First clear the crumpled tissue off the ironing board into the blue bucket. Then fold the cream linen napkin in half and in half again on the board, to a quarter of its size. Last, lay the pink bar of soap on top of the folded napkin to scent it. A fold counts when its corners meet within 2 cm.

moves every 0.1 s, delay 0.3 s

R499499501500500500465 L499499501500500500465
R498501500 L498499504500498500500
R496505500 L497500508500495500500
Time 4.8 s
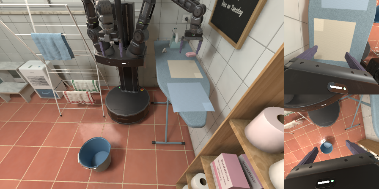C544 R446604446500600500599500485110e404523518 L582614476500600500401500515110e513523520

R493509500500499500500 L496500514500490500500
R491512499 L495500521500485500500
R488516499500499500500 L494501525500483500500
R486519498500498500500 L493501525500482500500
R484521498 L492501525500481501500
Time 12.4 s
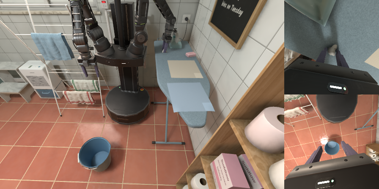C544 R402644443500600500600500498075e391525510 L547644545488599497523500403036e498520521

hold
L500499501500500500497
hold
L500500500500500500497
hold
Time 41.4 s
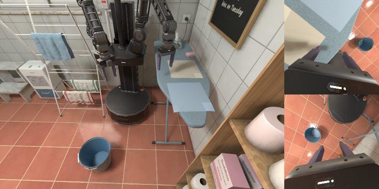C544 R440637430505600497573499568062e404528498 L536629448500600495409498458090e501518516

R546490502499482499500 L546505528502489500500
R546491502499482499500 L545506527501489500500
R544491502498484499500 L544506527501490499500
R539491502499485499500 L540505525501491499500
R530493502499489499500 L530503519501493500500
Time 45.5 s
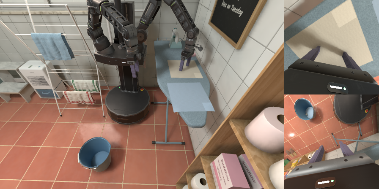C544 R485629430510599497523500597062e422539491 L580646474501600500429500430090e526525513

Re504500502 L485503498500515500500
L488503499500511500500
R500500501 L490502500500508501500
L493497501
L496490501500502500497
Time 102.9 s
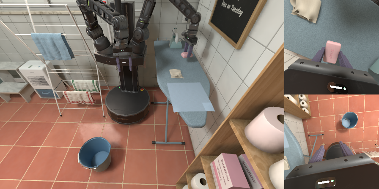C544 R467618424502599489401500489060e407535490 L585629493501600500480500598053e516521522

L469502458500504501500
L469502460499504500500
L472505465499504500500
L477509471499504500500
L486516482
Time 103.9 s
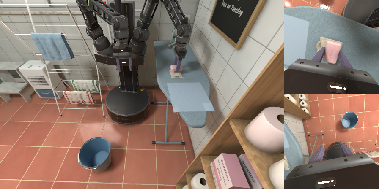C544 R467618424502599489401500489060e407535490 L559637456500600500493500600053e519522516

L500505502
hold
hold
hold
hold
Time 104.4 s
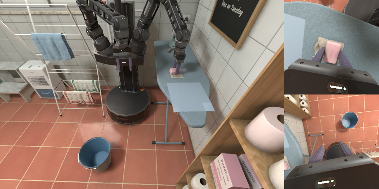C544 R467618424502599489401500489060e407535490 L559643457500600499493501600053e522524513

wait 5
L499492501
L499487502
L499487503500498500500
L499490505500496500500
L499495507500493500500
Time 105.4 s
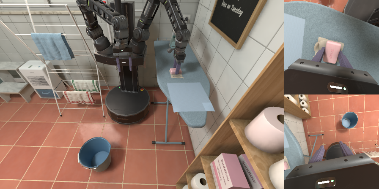C544 R467618424502599489401500489060e407535490 L559642457500600499493501600053e521523514

L498499509500492500500
L498504506500494500500
L499508503500497500500
L499510502
L499508501500499500500
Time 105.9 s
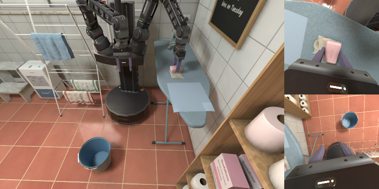C544 R467618424502599489401500489060e407535490 L559639459500600499484501599053e519522517

L500503501
L500500501
hold
hold
L499499501500500500513
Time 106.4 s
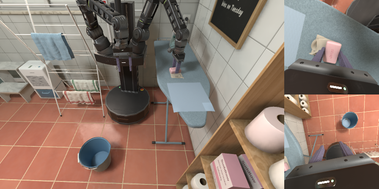C544 R467618424502599489401500489060e407535490 L559643460500600500481500598053e520523515

hold
hold
hold
hold
hold
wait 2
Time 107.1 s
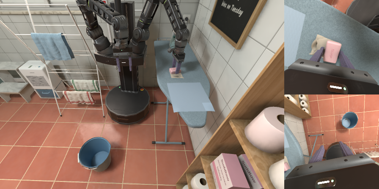C544 R467618424502599489401500489060e407535490 L559643460500600500481500598065e521523515

L499495501
L499489501
L500480499500501500500
L502471496
L506473488500503500500
L512484478500505500500
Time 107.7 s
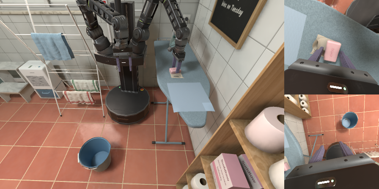C544 R467618424502599489401500489060e407535490 L559641460500600500481500598066e520522516

L514494476500506500500
L511498481500504500500
L505498490500502500500
L501499497
hold
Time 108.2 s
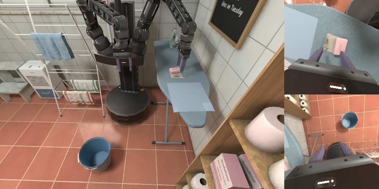C544 R467618423502599489401500489060e407535490 L565631450500600500488500599066e522523513

hold
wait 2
L495500508499499499508
L491502517499497499500
L486505526500495500500
L483510529500494501500
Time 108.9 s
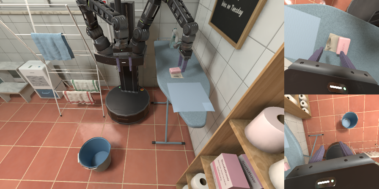C544 R467618424502599489401500489060e407535490 L565631448500600500489500599066e523524511

L488517520500495500500
L495523508
L498522502
L499516501
L499508502
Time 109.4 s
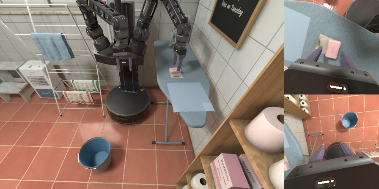C544 R467618424502599489401500489060e407535490 L559636459501600499481501598074e518522518

hold
hold
L500499500500500500496
hold
L499499501
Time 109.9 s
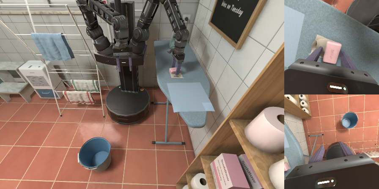C544 R467618424502599489401500489060e407535490 L559644460501600500481500598074e521523515

hold
hold
L499499501500500500496
hold
L500499501500500500496
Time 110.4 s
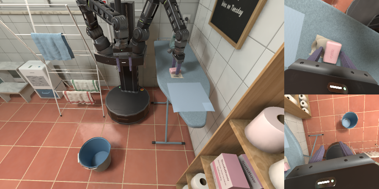C544 R467618424502599489401500489060e407535490 L559644460500600500481500598070e521523515

hold
L499499501500500500496
hold
L499499501499500500496
hold
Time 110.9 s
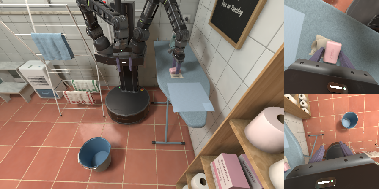C544 R467618424502599489401500489060e407535490 L559644460500600500481500598058e521523515

L500499501500500500496
hold
L499499501500500500496
L499498501
L499493501
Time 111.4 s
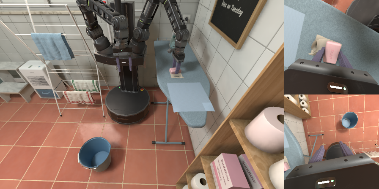C544 R467618424502599489401500489060e407535490 L559644460500600500481500598053e521523515

L499487501
L499483500
L499482498e492496502
L499488499e495498500
hold
hold
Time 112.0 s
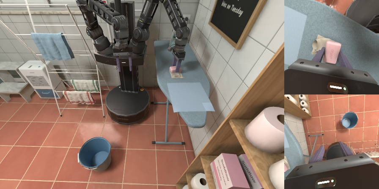C544 R467618424502599489401500489060e407535490 L559639459500600500481501598052e519522517

L499499501
hold
hold
L500497491500504500500
L501497481500507500500
L501501477500508499500
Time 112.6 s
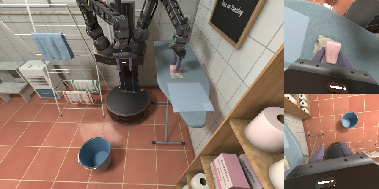C544 R467618424502599489401500489060e407534490 L559637459500600500481500598052e518522517

L502506478499507499500
L502509487499505500500
L501511496
L501510500
L501508501
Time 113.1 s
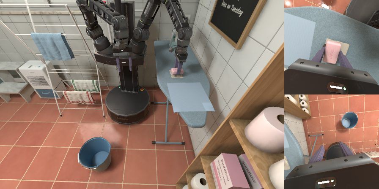C544 R467618423502599489401500489060e407534490 L560638450500600500491500600052e523524511

L500505501
hold
hold
hold
hold
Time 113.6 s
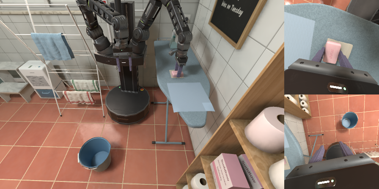C544 R467618424502599489401500489060e407534490 L561643448500600499493501600052e526526508

L500493501
L499487501
L496486501
L494489501
L493497501
L494504500
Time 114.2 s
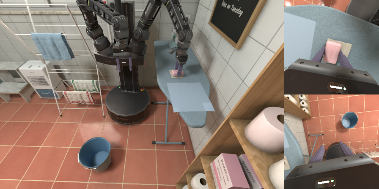C544 R467618424502599489401500489060e407534490 L560640448500600499493501600052e525525509

L497507501
L500505501
L503503501
L505502501
L504502502
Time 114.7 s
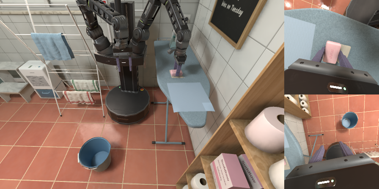C544 R467618424502599489401500489060e407534490 L558641448500600500493500600052e524525510

L503501502
L502501501
hold
L500500501
hold
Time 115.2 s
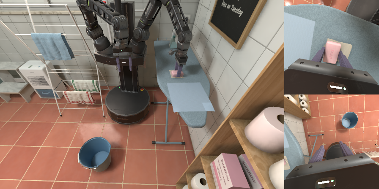C544 R467618424502599489401500489060e407534490 L561643448500600499493501600052e525526509

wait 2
L497497501
L496496501
L495497501
L495499500
L496500500
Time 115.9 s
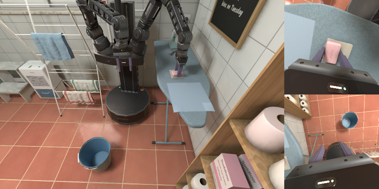C544 R467618424502599489401500489060e407534490 L561643448500600499493501600052e526526509

L498500501
L499500501
hold
hold
hold
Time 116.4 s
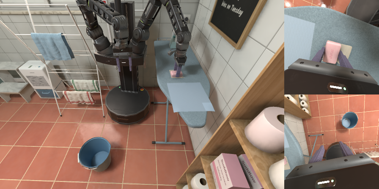C544 R467618424502599489401500489060e407534490 L559643448500600499493501600052e525526509

hold
L500499501500500500511
hold
hold
L499499501
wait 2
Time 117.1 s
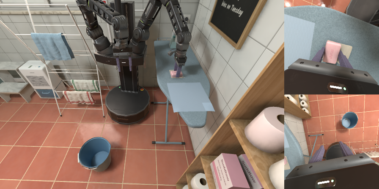C544 R467618424502599489401500489060e407534490 L559643448500600500493500600054e525526509

L499498501
L499490501
L499482501500500500496
L501479500500504500500
L503480498500508500500
